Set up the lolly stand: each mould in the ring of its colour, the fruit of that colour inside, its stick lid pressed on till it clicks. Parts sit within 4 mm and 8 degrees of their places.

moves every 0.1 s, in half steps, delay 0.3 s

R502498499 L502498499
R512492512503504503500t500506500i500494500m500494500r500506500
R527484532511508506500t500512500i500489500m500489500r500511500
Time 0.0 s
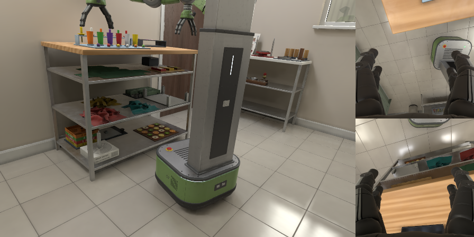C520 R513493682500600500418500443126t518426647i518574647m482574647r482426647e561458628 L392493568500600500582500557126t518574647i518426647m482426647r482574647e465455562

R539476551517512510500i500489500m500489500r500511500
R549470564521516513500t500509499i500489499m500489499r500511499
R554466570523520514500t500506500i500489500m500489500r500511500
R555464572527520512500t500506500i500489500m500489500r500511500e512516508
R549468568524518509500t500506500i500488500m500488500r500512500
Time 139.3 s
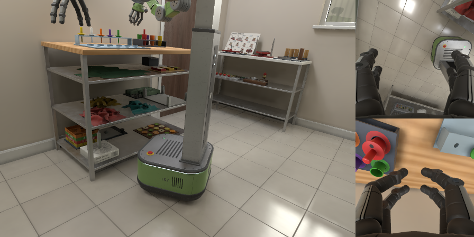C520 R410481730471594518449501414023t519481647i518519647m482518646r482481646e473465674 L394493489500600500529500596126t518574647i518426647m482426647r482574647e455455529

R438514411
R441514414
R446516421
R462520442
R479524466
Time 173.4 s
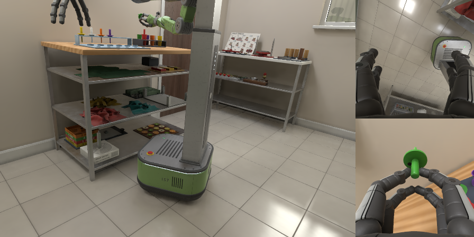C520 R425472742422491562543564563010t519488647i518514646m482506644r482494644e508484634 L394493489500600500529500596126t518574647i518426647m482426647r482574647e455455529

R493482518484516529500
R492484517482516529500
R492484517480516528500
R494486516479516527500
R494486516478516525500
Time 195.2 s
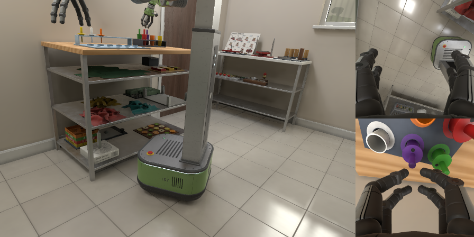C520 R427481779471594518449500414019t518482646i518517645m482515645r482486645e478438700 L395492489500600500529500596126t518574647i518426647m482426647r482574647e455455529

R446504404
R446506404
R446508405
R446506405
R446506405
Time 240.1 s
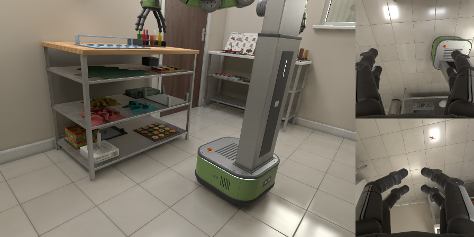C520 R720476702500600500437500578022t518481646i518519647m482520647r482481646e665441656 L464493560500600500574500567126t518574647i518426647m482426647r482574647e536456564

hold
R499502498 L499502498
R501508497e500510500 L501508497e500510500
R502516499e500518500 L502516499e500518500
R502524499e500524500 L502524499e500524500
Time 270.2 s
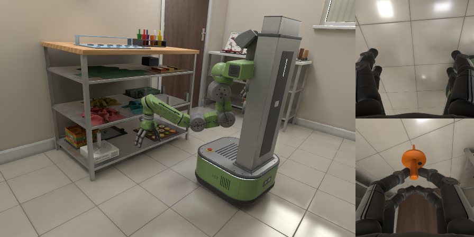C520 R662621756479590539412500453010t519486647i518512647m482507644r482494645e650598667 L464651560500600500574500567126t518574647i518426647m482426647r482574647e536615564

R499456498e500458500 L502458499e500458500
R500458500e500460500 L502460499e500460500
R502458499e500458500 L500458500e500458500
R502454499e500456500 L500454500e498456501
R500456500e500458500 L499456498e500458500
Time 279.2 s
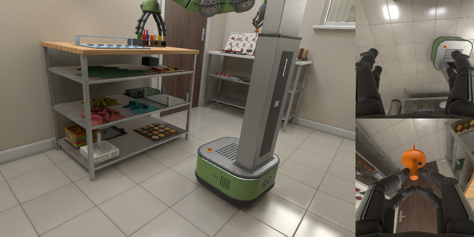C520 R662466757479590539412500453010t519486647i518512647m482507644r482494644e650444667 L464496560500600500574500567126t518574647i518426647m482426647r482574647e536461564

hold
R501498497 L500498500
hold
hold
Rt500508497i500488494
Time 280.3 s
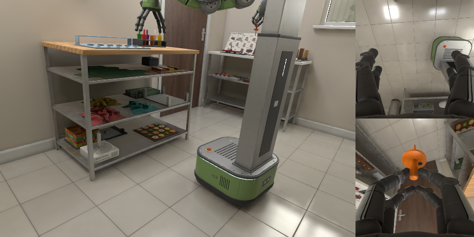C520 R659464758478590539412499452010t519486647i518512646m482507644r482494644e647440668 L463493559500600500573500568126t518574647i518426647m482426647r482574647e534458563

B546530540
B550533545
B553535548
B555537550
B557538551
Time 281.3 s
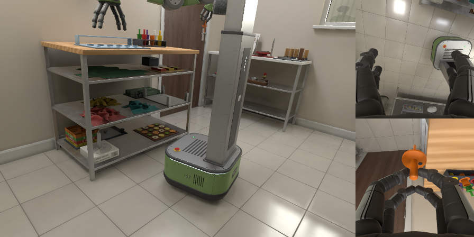C520 R545464772468590530431500428010t519486647i518512646m482507644r482494644e562440682 L419494524500600500549500587126t518574647i518426647m482426647r482574647e486458549

B540526536
B534522531
B528517525
B520513517
B512508510
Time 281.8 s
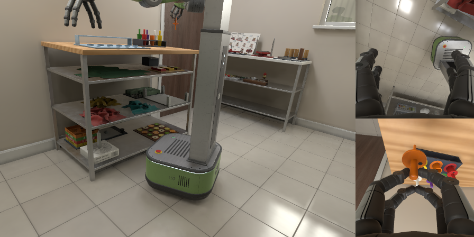C520 R485464764464590525444500417010t519486647i518512646m482507644r482494644e517440679 L400494499500600500535500594126t518574647i518426647m482426647r482574647e463458535

hold
hold
Ri500488496
hold
hold
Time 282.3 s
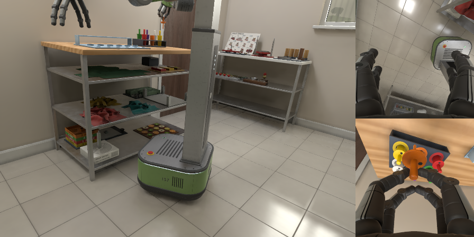C520 R464463759462590523449500414010t519486647i518512646m482507644r482494644e500440676 L394494489500600500529500596126t518574647i518426647m482426647r482574647e455458529

hold
hold
hold
hold
hold
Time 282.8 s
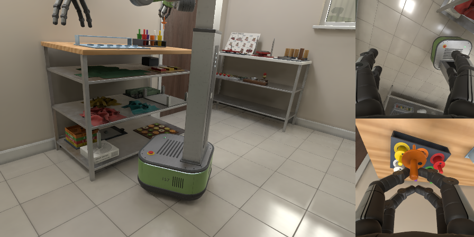C520 R465464759462590522449500414010t519486647i518512647m482507644r482494644e501440676 L395494490500600500529500596126t518574647i518426647m482426647r482574647e455458529

R481500506
R455502511
R432504518
R422512520
R425526519501500502500
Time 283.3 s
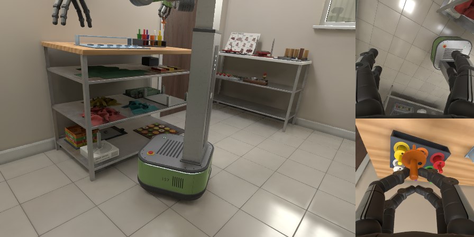C520 R462464760462590523449500414010t519486647i518512647m482507644r482494644e499440678 L395494490500600500529500596126t518574647i518426647m482426647r482574647e455458529

R438540518
R463544509503500503500
R484542503
R497528499
hold
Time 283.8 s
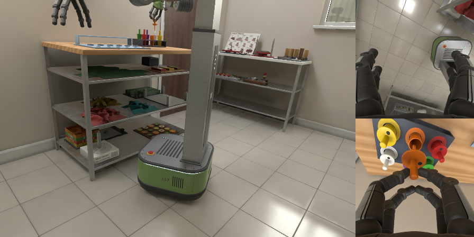C520 R444470765462590522449499414010t519486647i518512647m482507644r482494644e492441683 L395494490500600500529500596126t518574647i518426647m482426647r482574647e455458529

hold
hold
hold
hold
hold
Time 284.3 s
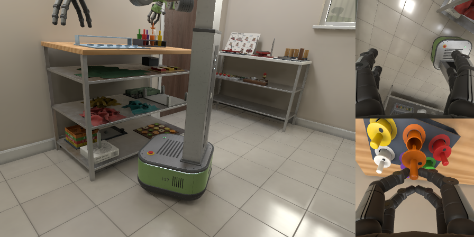C520 R442476766461589523449500414010t519486647i518512647m482507644r482494644e491445683 L395494490500600500529500596126t518574647i518426647m482426647r482574647e455458529

R503498497
hold
R504498498
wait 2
R500516500
R499536498
R499546498
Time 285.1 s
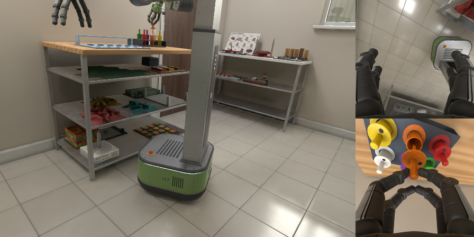C520 R442476765461589523449500414010t519486647i518512647m482507644r482494644e491445682 L395494490500600500529500596126t518574647i518426647m482426647r482574647e455458529

R500544500
R502542499
R502536499
R502520499
R501504497
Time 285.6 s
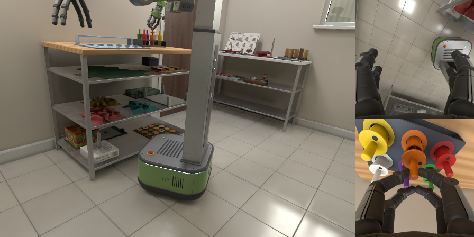C520 R441486766461589523449500414010t519486647i518512647m482507644r482494644e492449681 L395494490500600500529500596126t518574647i518426647m482426647r482574647e455458529

hold
Re497518508
Re497520508 Le500498500
hold
hold
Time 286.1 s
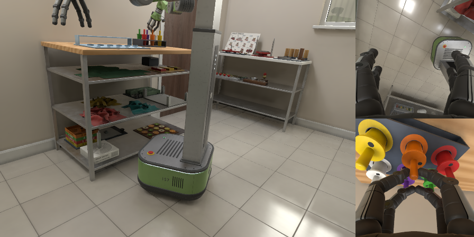C520 R441490765461589523449500414010t519486647i518512647m482507644r482494644e492452681 L395494490500600500529500596126t518574647i518426647m482426647r482574647e455458529

R502500499t500506498i500491497m500497499r500503499
R504502498t500502500i500497499m500499500r500501500
Rt500499500i500501500m500501500r500499500
R502500499t500499500i500501500m500501500r500499500
R500502500499500498500t500498500i500502500m500502500r500498500
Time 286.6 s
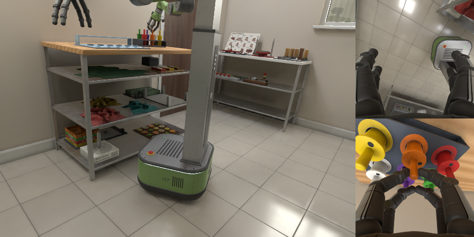C520 R441490766461589523449500414010t519486647i518512647m482507644r482494644e492454681 L395494490500600500529500596126t518574647i518426647m482426647r482574647e455457529

R500506500497500497500t500498500i500502500m500503500r500497500
R500512500494500492500t500495499i500506499m500507500r500492500
R500514500493500488500t500496499m500508501r500491501
R500512500493500488500t500498500m500508502r500491502
R500510500496500491500i500502500
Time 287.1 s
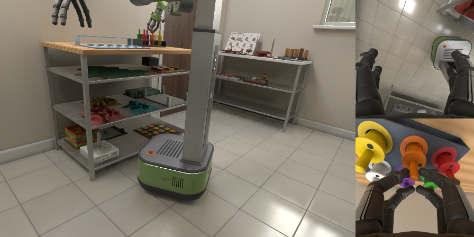C520 R442491766463590522449499414016t519483647i518515647m482510645r482491645e491454682 L395494490500600500529500596126t518574647i518426647m482426647r482574647e455458529

R502506499498500494500
Rm500502500r500498500
hold
Rm500501500r500499500
Rt500504499i500498500m500498500r500503500
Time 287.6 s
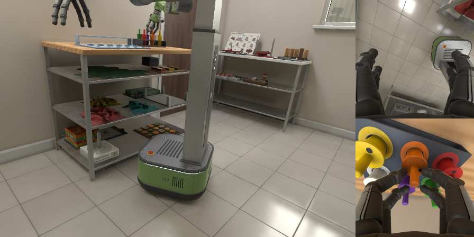C520 R441494766471594517449500414023t519480647i518520646m482519646r482481646e488451685 L395494490500600500529500596126t518574647i518426647m482426647r482574647e455457529

R500500500t500506499i500496500m500496500r500504500
R502502499t500506500r500505500
Ri500496500m500496500r500505500
R501502497t500504500i500496500m500496500r500505500
Rt500505500i500495500m500496500r500505500
R502504499i500501500m500496500
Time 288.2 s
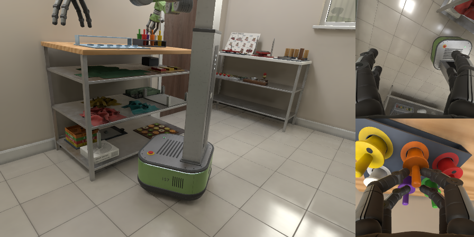C520 R441494766471594518449500414016t519485646i518517646m482516646r482484646e488451685 L395494490500600500529500596126t518574647i518426647m482426647r482574647e455458529

R502510499t500503498i500495498m500496498r500504498
R502516499t500509495i500484493m500487494r500513494
R501522497t500515492i500474488m500479489r500521489
R502528499t500517492i500474488m500480490r500520489
R502534499
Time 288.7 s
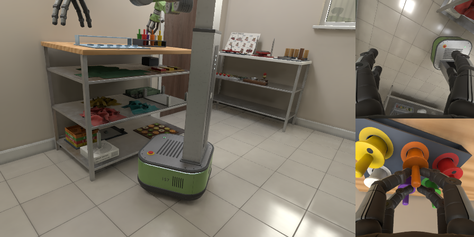C520 R442494766471594518449500414012t518489647i518516647m482511646r482490646e488451685 L395494490500600500529500596126t518574647i518426647m482426647r482574647e455458529

R502538499
R500540500
hold
hold
hold
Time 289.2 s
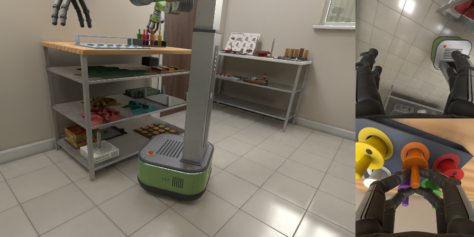C520 R442495766471594519449501414008t518489645i518514645m482506643r482495644e488452685 L395494489500600500529500596126t518574647i518426647m482426647r482574647e455458529

R501530497t500513495i500481493m500487494r500514493
R501518497t500504498i500493498m500495498r500505498
R500508500t500499500i500501500m500501500r500499500
R500498500t500498500m500501500r500499500
R502494499t500498500i500502500m500502500r500498500
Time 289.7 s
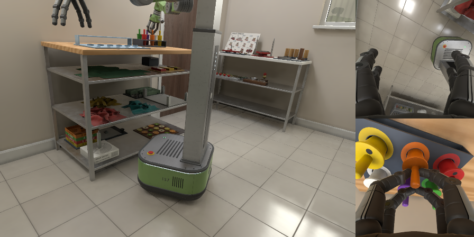C520 R442495766471594519449501414008t518489645i518513645m482506644r482495644e488452685 L395494489500600500529500596126t518574647i518426647m482426647r482574647e455458529

R504490498t500498500i500502500m500502500r500498500
R504472498t500494500i500506500m500507500r500492500
R503452497t500488501i500512501m500515502r500484502
R505440496t501485501i500516501m500519502r500480502
R509438490i500511501m500516502r500483502
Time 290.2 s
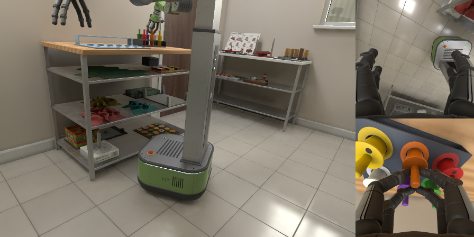C520 R441495766471594517449500414014t518486646i518516645m482508644r482493644e488451685 L395494490500600500529500596126t518574647i518426647m482426647r482574647e455458529

R524448470i500505501m500510501
R542462450
R557470430t500499500
R566474420
R568478414m500501500r500499500
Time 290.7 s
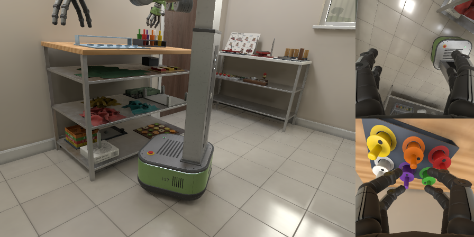C520 R445480762470594518449500414044t519470647i518531647m482529646r482471647e491447681 L395494490500600500529500596126t518574647i518426647m482426647r482574647e455457529

R568480414
R562490421
R556502433
R543516449
R529524466
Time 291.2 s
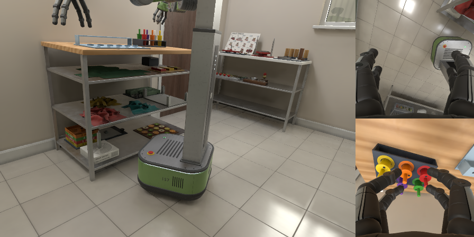C520 R460474743470594519448501414045t519470647i518530647m482530646r482470647e499450666 L395494489500600500529500596126t518574647i518426647m482426647r482574647e455457529

R516518482
hold
hold
hold
hold
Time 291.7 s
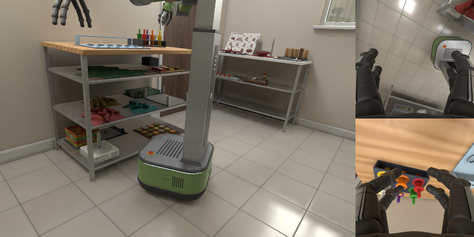C520 R470476731470594518449500414045t519470647i518530647m482530646r482470647e503456655 L395494489500600500529500596126t518574647i518426647m482426647r482574647e455457529

hold
hold
hold
hold
hold
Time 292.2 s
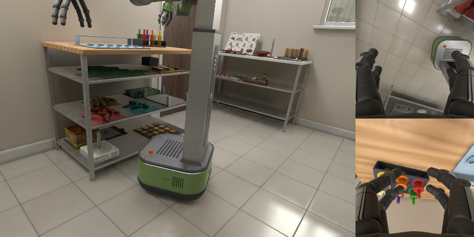C520 R470477731471594518449500414045t519470647i518530647m482530646r482470647e503456655 L395494490500600500529500596126t518574647i518426647m482426647r482574647e455458529

hold
hold
hold
hold
hold
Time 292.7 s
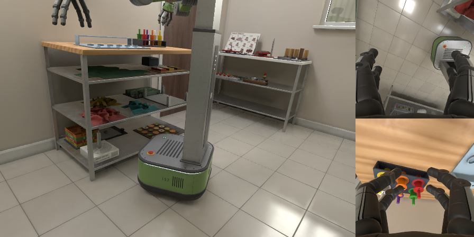C520 R470477731471594518449500414045t519470647i518530647m482530646r482470647e503456655 L395494490500600500529500596126t518574647i518426647m482426647r482574647e455458529

done
